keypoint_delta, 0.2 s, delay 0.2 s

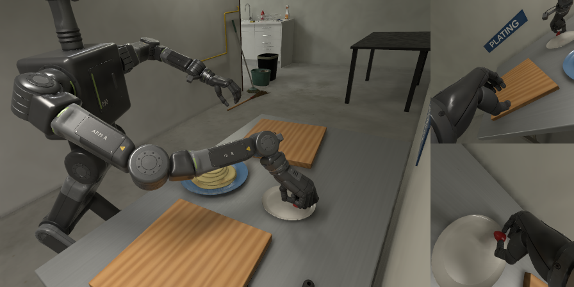R 199 549 601, 0 100 -1, 89 0 -46, 9, tips 17 29 107, 18 63 109, 6 43 72, -10 41 64, -21 39 58. L 38 403 1131, 36 91 -19, -81 41 43, 32, tips 15 -23 124, 21 -70 125, 4 -71 125, -13 -71 122, -28 -72 110. Base. Camera 579, -4 47 88, 100 8 0

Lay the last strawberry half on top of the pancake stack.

R497488503504499498496499503t500501499i500497499m500500500r500500499l500500500 L500500500497502502504499498t500500500i500500500m500500500r500500500l500500500 B500500500
